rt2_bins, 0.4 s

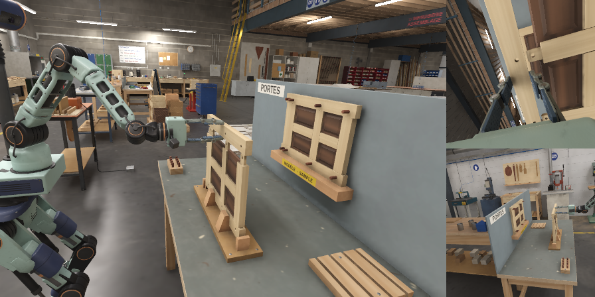R 721 -287 354, 100 0 0, 0 0 -100, 44. Base. Camera 463 -1147 564, 30 91 -30, 95 -30 4

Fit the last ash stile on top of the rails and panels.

0 128 128 117 128 128 128 191 128 128 128
